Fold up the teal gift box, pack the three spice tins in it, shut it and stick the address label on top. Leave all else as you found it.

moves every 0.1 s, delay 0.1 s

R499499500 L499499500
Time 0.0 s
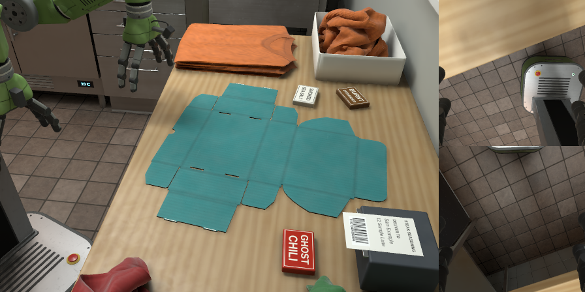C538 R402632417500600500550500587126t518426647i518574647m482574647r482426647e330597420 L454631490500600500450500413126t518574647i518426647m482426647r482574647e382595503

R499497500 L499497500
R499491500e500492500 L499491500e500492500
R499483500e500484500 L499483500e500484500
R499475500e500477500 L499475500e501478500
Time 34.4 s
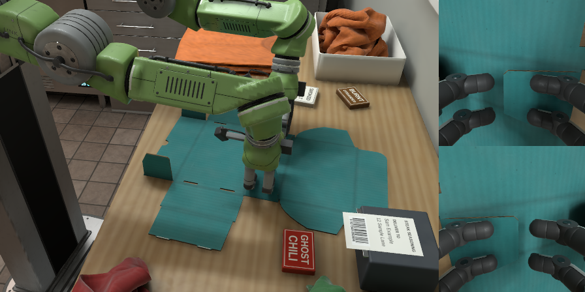C538 R524648416511591540524458588030t518477630i518523631m482523631r482478630e443575408 L531648441489591460525542587030t518523630i518477631m482477631r482523630e466583496

R495471490490500502500 L502470511509500497500
R492457480490500502500 L504457521510500496500
R487458472491500503500 L504458530509500497500
R480468465492500503500 L502470541508500498500
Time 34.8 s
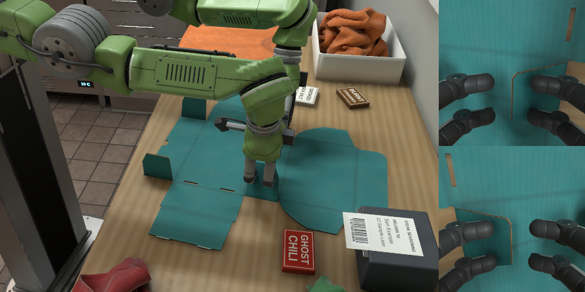C538 R523640412509594532525467591030t518477631i518523631m482523631r482477631e441573409 L532640445491594468526533591030t518523630i518477631m482477631r482523631e465581495

R473482461493500503500e486500491 L499482548508500499500
R467494459493500503500 L495494553507500499500
R465499459493500502500 L493499554507500498500
R462503460494500502500 L490504554506500499500
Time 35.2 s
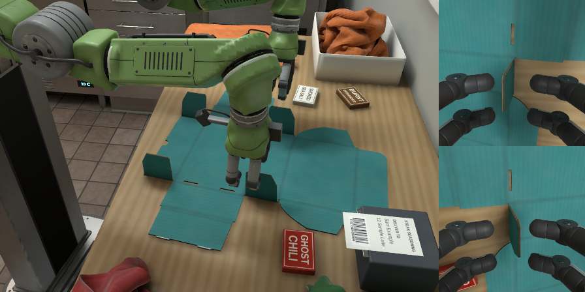C538 R513631396506597522526477594030t518477631i518523631m482523631r482477631e435572406 L532631464494597478526523594030t518523630i518477631m482477631r482523631e462580501

R461506462494500502500 L488506553506500499500e484513518
R459513470 L482513548505500499500e479517517
R458520478497500501500e485509499 L477520542e475520515
R462522486e475515503 L476522533502500500500e485510509
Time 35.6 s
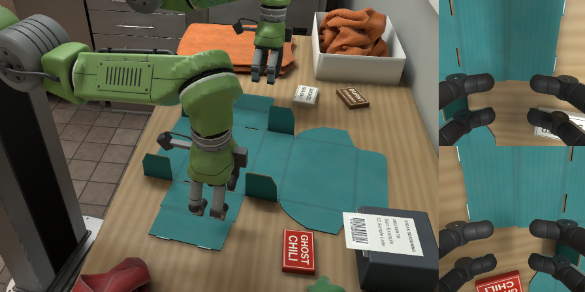C538 R498634381505599515527485595030t518477631i518523631m482523631r482477631e425577404 L527634485496599485527516595030t518523630i518477631m482477631r482523631e455586509

R469519491e486511503 L478519524e479514509
R481512496e488511503 L486512513e488509504
R493504499 L494505505
hold
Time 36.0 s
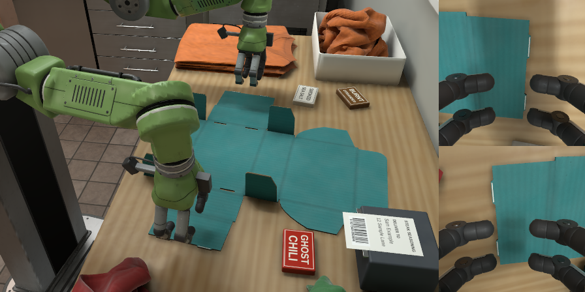C538 R486642376504599513527486595030t518477631i518523631m482523631r482477631e416581406 L519642495496599486527514595030t518523630i518477631m482477631r482523631e445592513

R500500501500500501500
hold
hold
R498509500 L498509499
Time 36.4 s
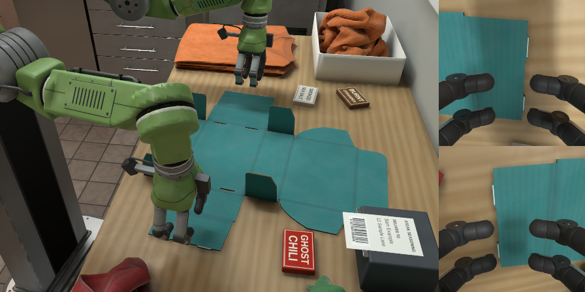C538 R486642376503599513527486595030t518477631i518523631m482523631r482477631e416582406 L519642495496599487527514595030t518523630i518477631m482477631r482523631e445592513

R498520499 L497519498
R499527499 L497525497
R500524499 L498524497
R500516501 L499516498
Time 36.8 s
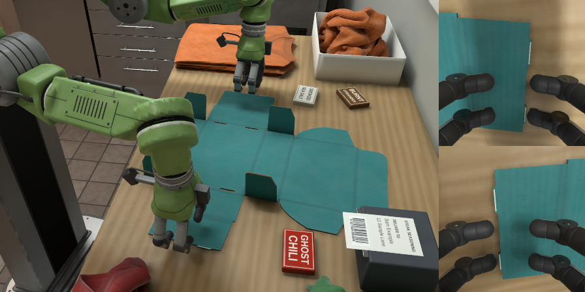C538 R485649376503599513527486595030t518477631i518523631m482523631r482477631e416584405 L518649494496599487527514595030t518523630i518477631m482477631r482523631e445594513

R499507502 L499507498
R500501504 L498501497
R499500505 L497500496
R500500505 L497500496
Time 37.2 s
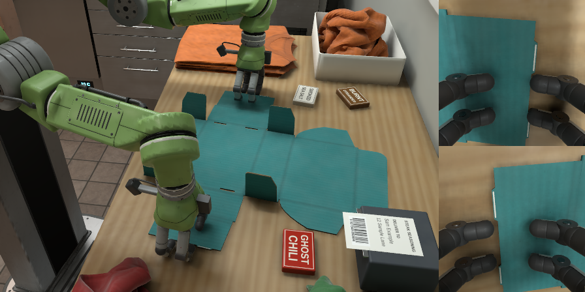C538 R486653376503599513527486595030t518477631i518523631m482523631r482477631e416586406 L518653493496599487527514595030t518523630i518477631m482477631r482523631e444595513

R501500504 L498500496
R501499503t500500499r500500499 L498499497
R500499503t500501499r500501499
R500497503499500500500t500502499 L499497498501500499500
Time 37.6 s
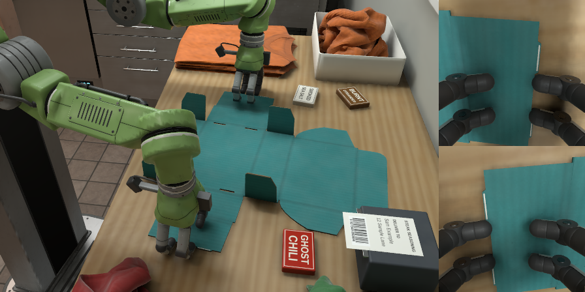C538 R486653377503599513527487595032t518475631i518523631m482523631r482475631e416586406 L518653492496599487527514595032t518525631i518477631m482477631r482525631e444595512

R500494503498500500500t500503499 L499495498502500499500r500497499
R500492503496500501500r500503499 L498492497503500499500t500497499
R500491504495500501500t500504498 L497491497505500499500r500496499
R501490506494500502500t500505498r500504499 L497490495506500498500t500495498
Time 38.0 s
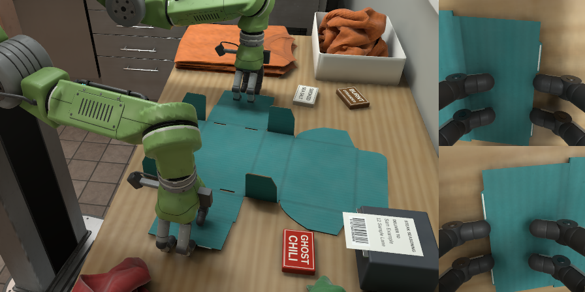C538 R486651378503599510527490596033t518474631i518523631m482523631r482475631e416585407 L518651492497599490527511596033t518526632i518477631m482477631r482526631e443595512

R501489508493500502500 L497489494507500498500r500495498
R502488510492500503500t500506498r500505499 L497488491508500498500t500494498r500494498
R502488511491500503500t500507498r500506499 L497487489509500497500t500493497
R503489513491500503500t500507497 L496488487509500497500r500493498
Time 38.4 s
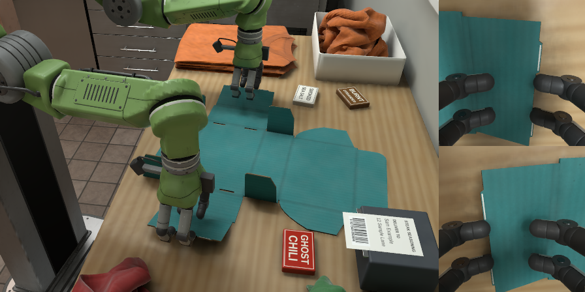C538 R486647379500600500527500596033t518474632i518523631m482523631r482474631e415584410 L517647491500600500527500596033t518526632i518477631m482477631r482526631e443594510

R503490514491500503500t500508497r500506499 L496490487508500498500t500492497
R503492514492500502500r500506499 L495492486508500498500t500492497r500493497
R503494513493500502500r500506499 L495494486507500498500t500492497r500492498
R503498511495500502500 L496497488505500498500t500492497r500493498
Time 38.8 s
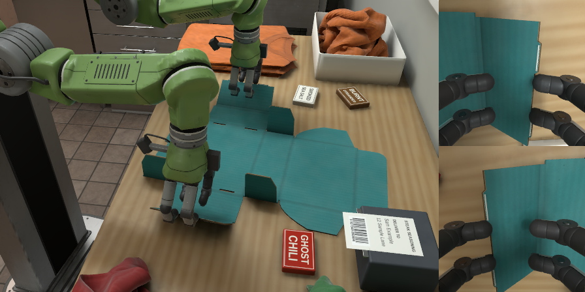C538 R487642383496599486527514595031t518476630i518523631m482523631r482477630e416583413 L516642487504599513527486595032t518525631i518477631m482477631r482525631e443592506

R502500508497500502500t500506498 L497500492503500499500
R500498503501500500500r500502500 L498499497499500501500
R499495497505500499500t500504499 L500496502495500502500
R497494492509500498500r500500501 L501495508492500503500t500497500r500498501
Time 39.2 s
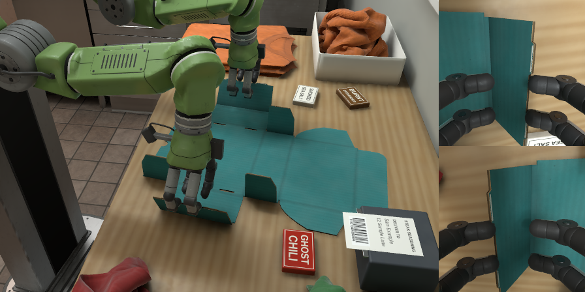C538 R488640385495598481526519594028t518479630i518523631m482523631r482480629e417583415 L516640485506598518526481595028t518520629i518477631m482477631r482520629e443591504

R496493489511500497500t500501500r500498501 L502494512489500503500t500501501r500501501
R494496487513500496500t500497501r500497501 L502497515486500504500t500505502r500504501
R493500486515500495500t500495502 L503499516485500504500t500505502r500504501
R494504486515500495500 L503504515486500504500r500503501
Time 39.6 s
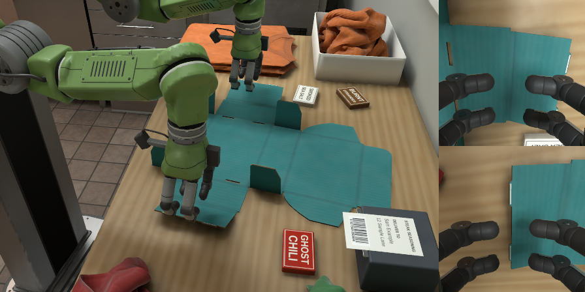C538 R487638381498600496527504596026t518481629i518523631m482523631r482479630e416581411 L517638488501600503527496596027t518520629i518477631m482477631r482520630e443591508

R496506488512500496500r500499500 L503506512488500504500
R498504493507500498500r500499500 L502505507493500502500
hold
R499499500
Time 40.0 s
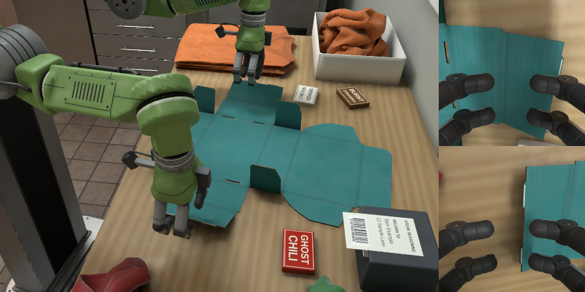C538 R486640377504599513527486595030t518477631i518523631m482523631r482477631e416581406 L518640493496599487527513595030t518523631i518477631m482477631r482523630e445591512

L498499501500500500500
hold
R500500502 L500500502499500500500
R503506512502502499500 L509505510497501501500
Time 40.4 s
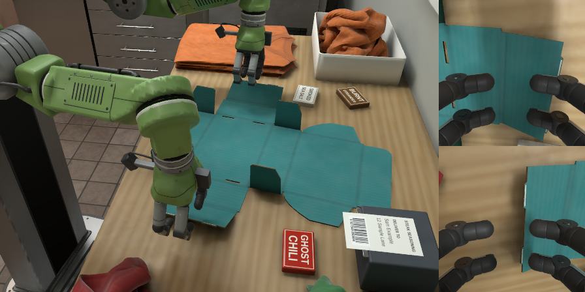C538 R486640377504599513526486595030t518477631i518523631m482523631r482477631e416581406 L518640493497599487527514595030t518523631i518477631m482477631r482523631e444591512

R505513521505504498500 L517512519495502502500
R504521519 L516520519495502502500
R502523512 L509524511497502501500
R502517511 L500520498499501500500
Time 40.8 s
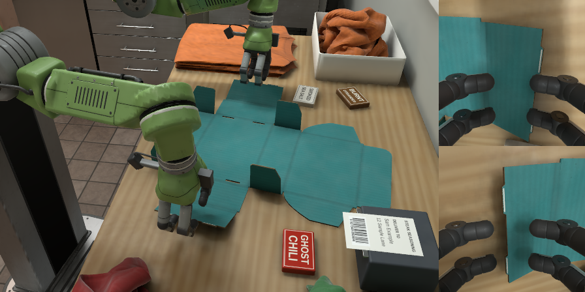C538 R488645383506598517530482594030t518477631i518523631m482523631r482477631e415583407 L523645498494598481528520594030t518523631i518477631m482477631r482523631e450591515

R503508513 L495511487
R504502516 L492503481
R503501517 L492499481
R502499512 L494498488
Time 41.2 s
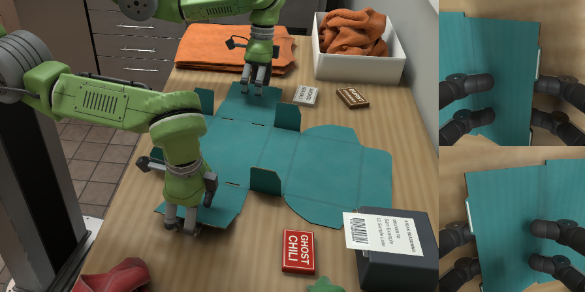C538 R489650388506598517530482594031t518477631i518523631m482523631r482477631e415584409 L523651495493598480529521593030t518523631i518477631m482477631r482523631e450592514

R501499505501500500500 L498499496
R500499501
hold
L499499500
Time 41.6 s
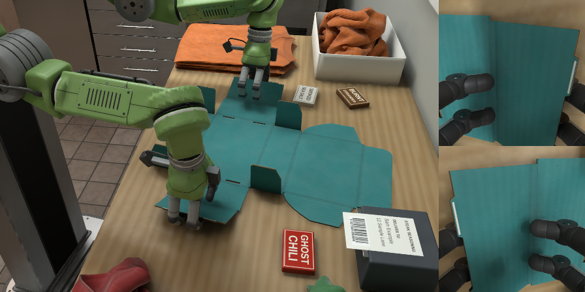C538 R490650391506598518530481594031t518477631i518523631m482523631r482477631e415584410 L521650491493598480529521593030t518523631i518477631m482477631r482523631e449593513

hold
hold
L499498499
hold
hold
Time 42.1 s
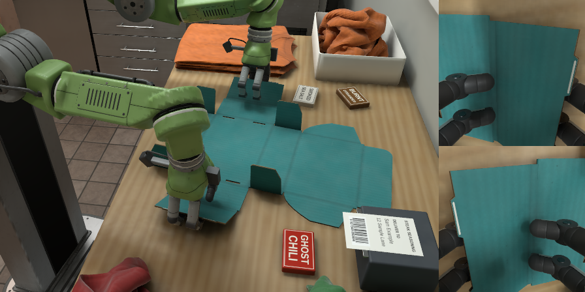C538 R490650391506598518530481594031t518477631i518523631m482523631r482477631e415584410 L521650491493598480529521593030t518523631i518477631m482477631r482523631e449593513

hold
R501496504497500500500t500505500i500495500m500495500r500505500 L498496497503500499500t500494500i500505500m500505500r500495500
R502493507494500501500 L497493493506500497500
R501492507t500505500i500495500m500495500r500505500 L497492493505500497500i500505500m500505500r500495500
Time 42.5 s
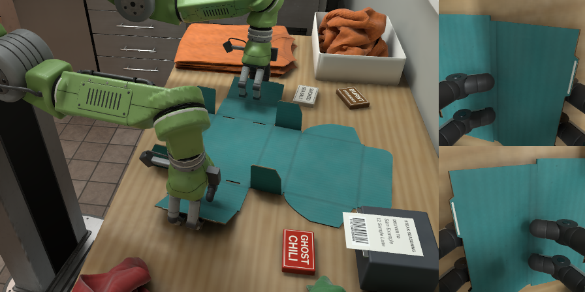C538 R490650392506598517530482594029t518478631i518522631m482522631r482477631e415584410 L521650491494598482529519594028t518522631i518478631m482478631r482522631e449592512

R500494505i500495500m500495500r500501500 L497494495t500497500i500505500m500505500r500495500
R500495504t500502500i500495500m500495500 L498495497i500505500m500505500r500501500
R501496504t500502500i500495500m500495500r500499500 L498496497t500498500i500505500m500505500r500501500
R500496503t500498500i500495500m500495500 L498497498t500502500i500505500m500505500
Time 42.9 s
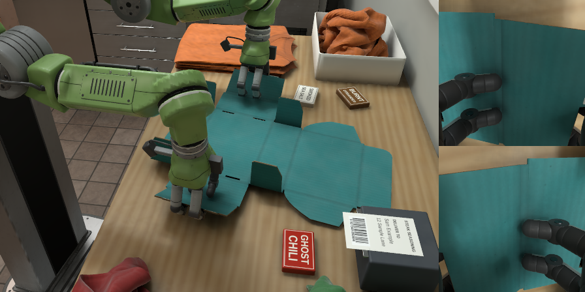C538 R491647394505599513530486594017t518483631i518516631m482516631r482480631e415584412 L521647489496599486530514594016t518516631i518484631m482484631r482518631e447592511

R500497502t500498499i500495500m500495500 L498497498i500505500m500505500
R499497502i500495500m500495500 L498496498i500505500m500505500
R499496502i500495500m500495500 L498496498501500500500i500505500m500505500
R499495503499500500500i500495500m500495500 L498495498i500505500m500505500
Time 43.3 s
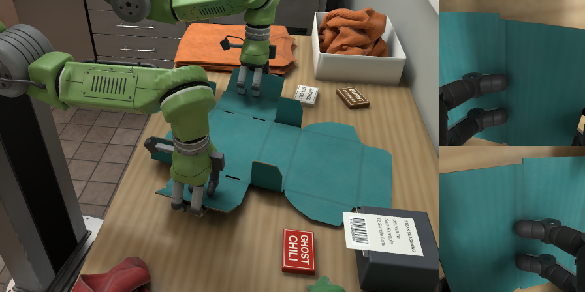C538 R491646395505599513530486594014t518480631i518510631m482510631r482479631e415583412 L521646488496599486530514594013t518519631i518490631m482490631r482520631e447592511

R500494504499500501500t500503499i500498498m500498498r500503498 L498494497501500500500t500497499i500501499m500501499r500498499
R501491505498500501500t500507497i500494495m500494495r500509495 L498491496502500499500t500494497i500505496m500505496r500492496
R502488506497500501500t500511495i500490492m500490492r500514493 L497488495503500499500t500490495i500509493m500509493r500486493
R502486508497500501500t500510495i500490493m500490493r500514493 L496486492503500499500t500490494i500511492m500511492r500485492
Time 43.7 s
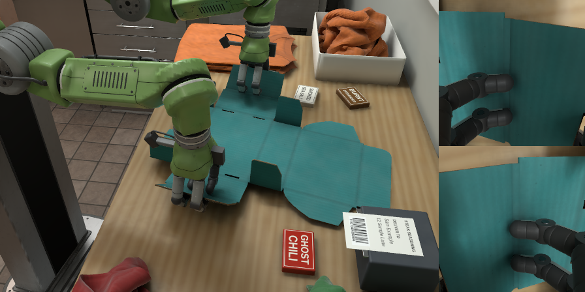C538 R491644396504599512530488595007t518482630i518505629m482505629r482481630e416582412 L520644487496599488530513595007t518517631i518494629m482494629r482519631e447591510

R502486511497500501500t500508497i500489495m500491496r500512496 L495485490503500499500t500493497i500510494m500508495r500489495
R503486513496500501500t500505499i500492497m500492497r500507499 L495486487504500499500m500508495r500492497
R504487516496500501500t500503500i500494497m500494497r500504500 L494487485504500499500
R505486517496500501500t500504499i500494495m500493495 L493487482504500499500m500509494
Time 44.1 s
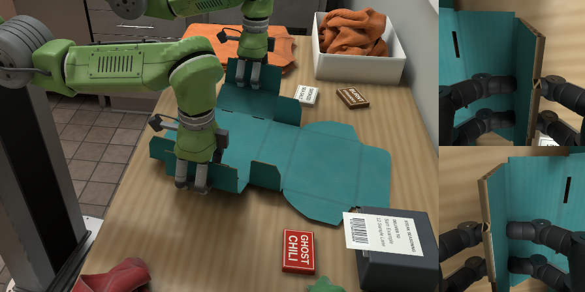C538 R493639400502600507530493595000t518487629i518502628m482502628r482487628e416580414 L519638483498600493530508595000t518512628i518497628m482497627r482513628e447589508

R505487519497500501500m500494495 L493487481503500499500
R505488519497500501500t500504498i500495496 L493489481503500499500r500494498
R505492519497500501500 L493492482503500499500
R505494517497500501500 L493494484503500499500
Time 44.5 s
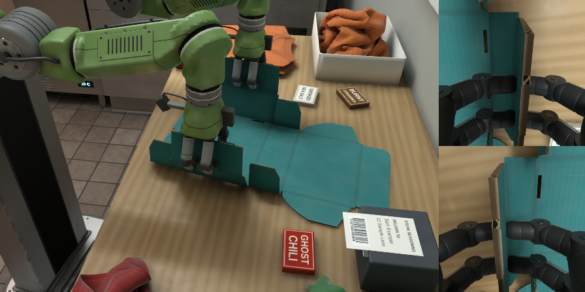C538 R495634407501600502530498595000t518487629i518502628m482502628r482487628e418577417 L517634476500600497530503595000t518512628i518498628m482497628r482513628e446587504

R503496514i500494495m500493494r500504499 L495496487
R502498510t500505498i500493495m500491493r500505499 L496498491501500500500
R501499507500500500500t500506497i500491493m500490492r500507498 L497499494i500508494m500509492
L498499497
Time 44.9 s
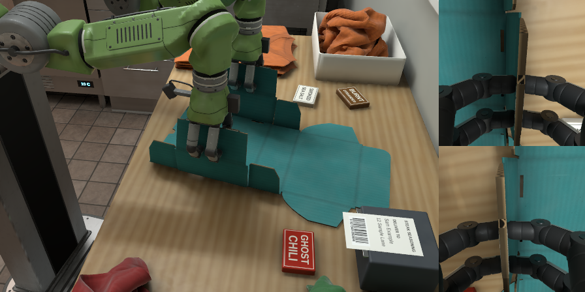C538 R497632412500600499530501595000t518487629i518502628m482502628r482487629e420576419 L515632470500600501530499595000t518512629i518498628m482497628r482513628e446586502

Rm500489491
R499499500500501500500t500505498i500493494m500491492r500505499
Rt500504498i500494495m500492493r500503499
Rt500505498i500493494m500491492r500505499 Lt500496498r500495499
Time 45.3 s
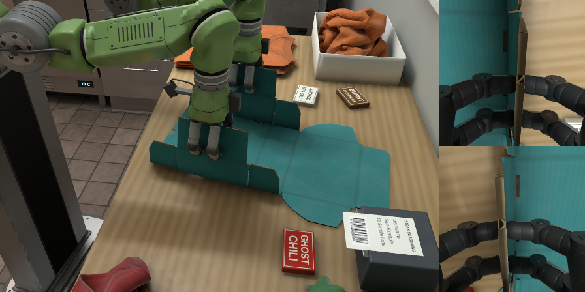C538 R497632413500600499530501595000t518487629i518502628m482502628r482487629e420576419 L515632469500600501530499595000t518512629i518498628m482498627r482513628e446585501

Rt500504498i500494495m500492493r500504499 Lt500497499i500506495m500508494r500496499
Rt500501500i500498499m500497498r500502500 Lt500499500i500502499m500503498r500498500
Rt500499500i500501500m500501500r500499500 Lt500501500i500499500m500499500r500501500
Rt500499500
Rt500498500i500502500m500502500r500498500 Lt500502500i500498500m500498500r500502500
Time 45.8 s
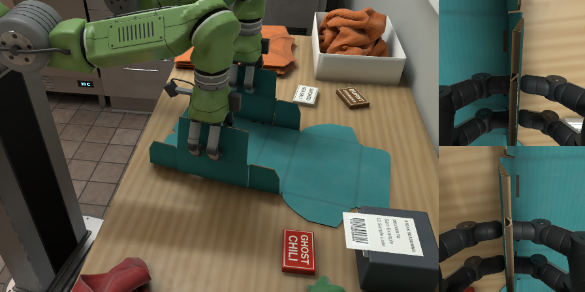C538 R497632413500600499530501595001t518486630i518503629m482503628r482486629e420576419 L515632469500600501530499595001t518514629i518497628m482497628r482514628e446585501

Rt500498500i500503500m500502500r500498500 Lt500502500i500497500m500498500r500502500
Rt500494500i500508500m500508500r500494500 Lt500506501i500492500m500492500r500506500
Rt500491500i500516501m500516501r500489500 Lt500509501i500485501m500485502r500511501
Rt500491501i500514502m500515502r500488501 Lt500509501i500486502m500486502r500512502
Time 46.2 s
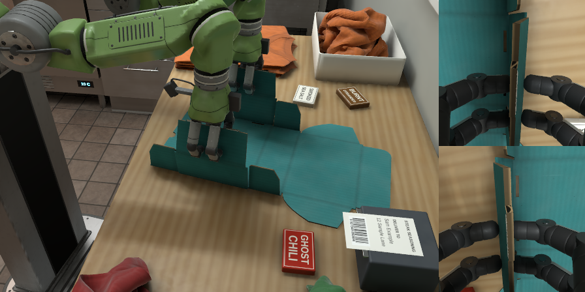C538 R497632413500600499531501595012t518480630i518508628m482508628r482481629e420576419 L515632469500600501530499595011t518519630i518491628m482492628r482518629e446585501

Rt500496501i500510502r500490501 Lt500507501r500509502
Rt500489504i500505501r500501501 Lt500504501r500502501
Rt500491504m500502501 Lt500510504i500498501m500498501r500496501
R499500501t500494502 Lt500507503r500495500
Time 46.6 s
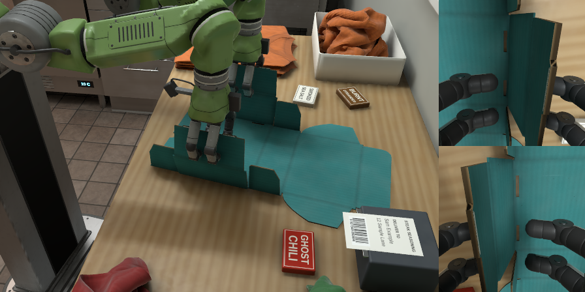C538 R497632413500600499531501595036t518469633i518520630m482520630r482472631e420576419 L515632469500600501530499595032t519528632i518480630m482480630r482528631e446585501

Rt500503499i500494498m500495498r500504498 Lt500502500i500503499m500503499r500497498
Rt500509497i500489495m500489495r500509496 Lt500493497i500509496m500509496r500493496
Rt500512496i500485493m500485493r500513494 Lt500489496i500514493m500514493r500488494
Rm500490495 Lt500491497i500512494r500488494
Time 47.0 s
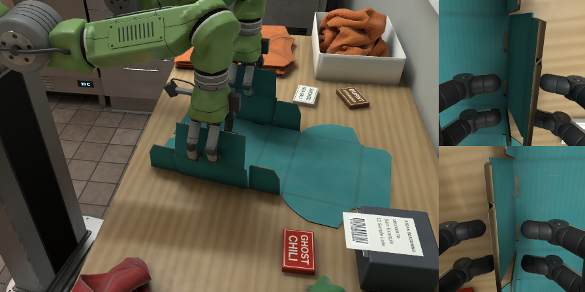C538 R497632413500600499531501595026t518472632i518513627m482514627r482478629e420576419 L515632469500600501530499595028t519529632i518485628m482485628r482522629e446585501

Rt500505499i500510504m500510504r500498503 Lt500490496i500512497m500512497r500487496
R499498500i500514506r500494505 L498498500t500497501i500487506m500487506r500506505
R498495500m500512505r500493506 L498495500r500510507
R498491500r500495503 L499491500t500502502i500485505m500485505r500511506
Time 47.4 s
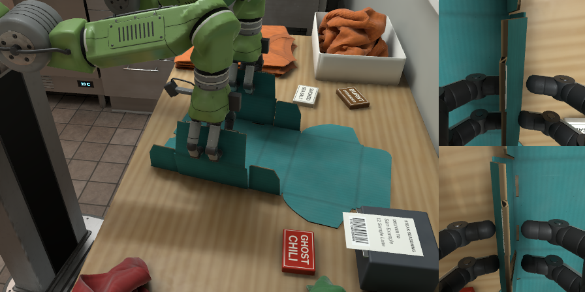C538 R497632413500600499531501595024t518479631i518518629m482518629r482479630e420576419 L515632469500600501530499595015t519520630i518489628m482488628r482517628e446585501

R499483500r500498502e503496500 L499483500r500507503
R499473501r500501499 L500473500i500498500m500498500r500501500e505492497
R498463501499500499500e503494500 L503461500500500499500r500498499e507482497
R494460501499500497500r500502498 L507454500499500498500r500497498
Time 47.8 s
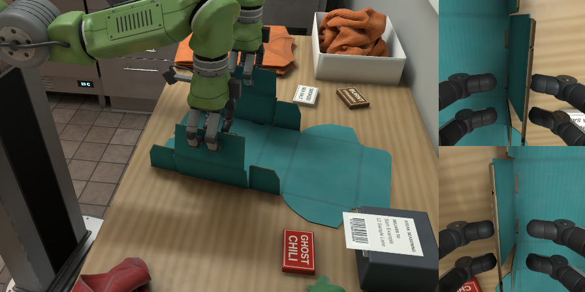C538 R497624413500600499531501595027t518478631i518521630m482521630r482477632e420574419 L515624469501600501530499595027t519522631i518479631m482479631r482524632e447583501

R488465502498500492500t500501500 L515458499498500496500t500499499
R480475502497500488500 L519471499497500495500r500498499
R479482502496500488500e467515504 L514483500498500496500r500499500
R483487502497500490500e484511502 L505493500e502488500
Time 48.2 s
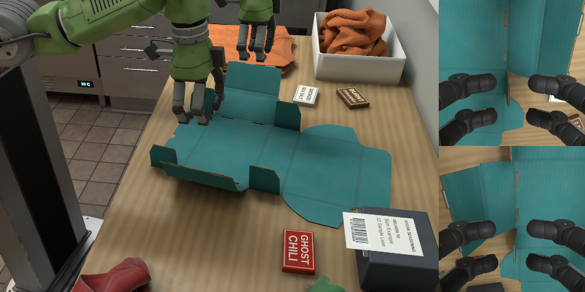C538 R492611414513599495531500595026t518479631i518521630m482521630r482478631e413574420 L522609469506600498530501595026t519521630i518479630m482479630r482522631e451574500

R490494502e487510501
R496497501500500498500e495502500
Re500502500
R500499500500500500500
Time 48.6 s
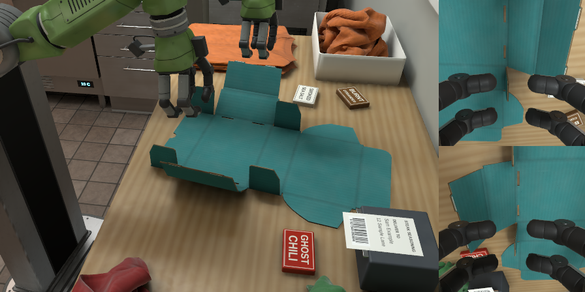C538 R489608414520598494531500595026t518479631i518521630m482521630r482478631e406578421 L522608469507600498530500595026t519521630i518479630m482479630r482521631e452571500

hold
Lt500500501m500500501
Lt500506506i500494506m500494506r500506506
Lt500520514i500478515m500478515r500522515
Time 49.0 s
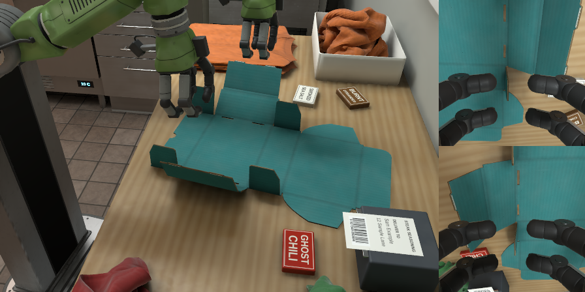C538 R489608414520598493531500595026t518479631i518521630m482521630r482478631e406578421 L522608469507600498530500595027t519521631i518478631m482478631r482522631e452572500

R499500500 Lt500539516i500460516m500460516r500540516
Lt500543510i500456509m500456509r500544509
Lt500529502r500530501
Lt500515498i500486498m500486498r500514498
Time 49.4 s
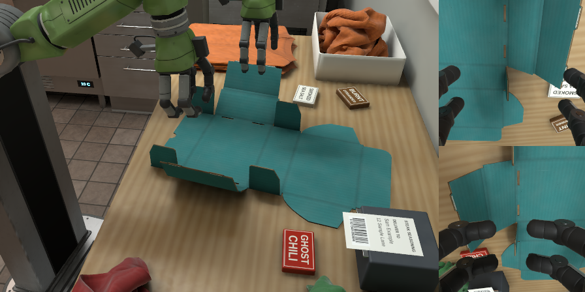C538 R489609414520598493531500595026t518479631i518521630m482521630r482478631e406578421 L522608469507600498530500595115t519565649i518434648m482434648r482566648e452572500

Li500496499
hold
Rt500499500
Rt500494506i500506506m500506506r500494506
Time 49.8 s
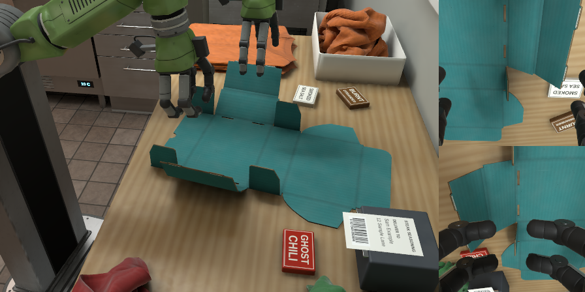C538 R489608414520598493531500595026t518479631i518521630m482521630r482478631e406578421 L522608469507600498530500595126t519574647i518426647m482426647r482574647e452572500

Rt500481514i500522515m500522515r500478515
Rt500462516i500541516m500541516r500460516
Rt500460510i500544509m500544509r500456509
Rt500473502
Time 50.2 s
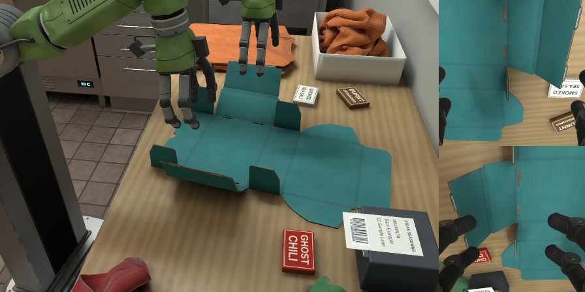C538 R489609414520598493531500595086t519450648i518552648m482552648r482448648e406578421 L522608469507600498530500595126t519574646i518426647m482426647r482574647e452572500

Rt500484498i500514498m500514498r500486498
hold
hold
R510511511501500503500t500504500i500497500m500498500r500502500 L507509496502500498500t500497500i500503500m500503500r500498500
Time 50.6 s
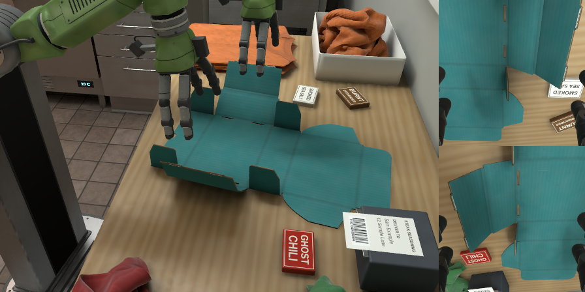C538 R489608414520598493531500595126t519427647i518573646m482573647r482426647e406578421 L522608469507600498530500595126t519574646i518426647m482426647r482574647e452572500

R521523523502500506500t500513500i500491500m500492500r500508500 L516519491504500497500t500491500i500508500m500508500r500492500
R529532530503500509500i500488500m500488500r500512500 L524527487505500496500t500488500i500512500m500512500r500489500
R532534532503500509500t500509500i500488500m500489500r500511500 L527530486505500495500t500489500i500511500m500511500r500489500
R530535532503500508500t500505500i500488500m500489500r500511500 L526531486505500494500t500492500i500511500m500511500r500490500
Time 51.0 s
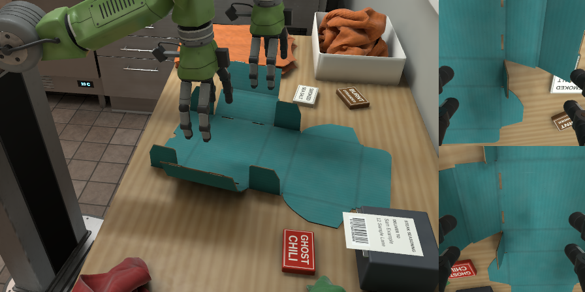C538 R497618423510599496531501595108t519439647i518562647m482563647r482437647e415577422 L529616465510599503530494595111t519564647i518437647m482437647r482564647e456574497

R526535529503500507500t500504500i500495500m500490500r500511500 L522530487504500494500t500494500i500511500m500511500r500490500
R517535521502500505500t500504500i500495500m500496500r500504500 L515528491503500495500t500495500i500511500m500511500r500490500
R509534512502500502500t500506500i500496500m500496500r500504500 L509527494502500496500t500495500i500511500m500511500r500490500
R502533506501500500500t500499500i500493500m500494500r500506500 L503525497t500493500i500511500m500511500r500490500
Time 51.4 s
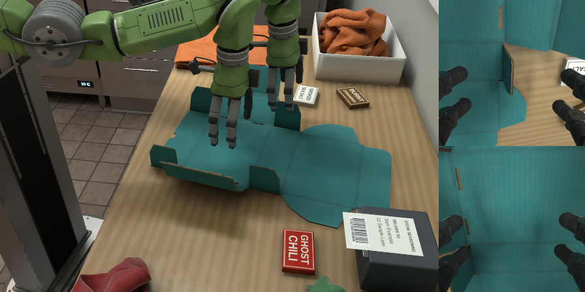C538 R507633433500600499531501595093t519445647i518554647m482554647r482446647e429577426 L538629461516598509529487595089t519555647i518450647m482450647r482552647e460578492

R499531502t500509500i500479499m500479499r500521499 L500524499t500492500i500511500m500511500r500489500
R499530500t500501500i500499500m500499500r500501500 L499522500t500491500i500512500m500511500r500489500
R499527499t500502500i500505500m500505500r500495500 L500520501t500491500i500505500m500505500r500489500
R499520500t500498499i500510500r500490500 L500513500t500492500i500505500m500505500r500495500
